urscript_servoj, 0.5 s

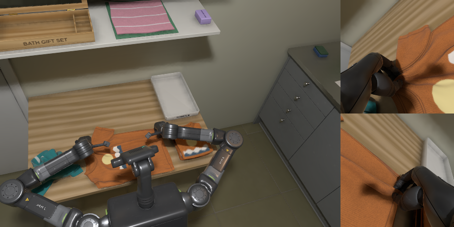R joints 118 55 -85 127 -116 85 -107, 526 -182 15, 3 0 -100, 100 0 3, 0, tips 16 44 121, 21 59 125, 4 58 124, -13 54 122, -28 56 109. L joints 119 55 -87 126 65 -83 72, 529 184 15, 3 0 -100, -100 0 -3, 0, tips 16 -44 122, 21 -59 125, 4 -59 125, -13 -54 122, -27 -57 109. Torso joints 86. Base. Camera -260 124 1244, 58 -26 -77, -31 -95 9
servoj([2.0553, 0.9530, -1.4814, 2.2102, -2.0202, 1.4775, -1.8751]) # right
rq_move(255) # right
set_thumb([0.016, 0.044, 0.121]) # right
set_index([0.021, 0.059, 0.125]) # right
set_middle([0.004, 0.058, 0.124]) # right
set_ring([-0.013, 0.054, 0.122]) # right
set_little([-0.028, 0.056, 0.109]) # right
servoj([2.0855, 0.9561, -1.5182, 2.2005, 1.1287, -1.4515, 1.2630]) # left
rq_move(255) # left
set_thumb([0.016, -0.044, 0.122]) # left
set_index([0.021, -0.059, 0.125]) # left
set_middle([0.004, -0.059, 0.125]) # left
set_ring([-0.013, -0.054, 0.122]) # left
set_little([-0.027, -0.057, 0.109]) # left
set_torso([0.086])
set_base([0.000, 0.000, 0.0000])

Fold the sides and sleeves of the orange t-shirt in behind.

servoj([2.1207, 0.9351, -1.4301, 2.1665, -1.9230, 1.5329, -1.9210]) # right
set_thumb([0.019, 0.065, 0.111]) # right
set_index([0.021, 0.044, 0.119]) # right
set_middle([0.004, 0.052, 0.122]) # right
set_ring([-0.013, 0.055, 0.122]) # right
servoj([2.1453, 0.9385, -1.4646, 2.1632, 1.2129, -1.5068, 1.2188]) # left
set_thumb([0.019, -0.067, 0.111]) # left
set_index([0.020, -0.043, 0.119]) # left
set_middle([0.004, -0.051, 0.122]) # left
set_little([-0.027, -0.056, 0.109]) # left
set_base([0.000, 0.000, -0.0001])
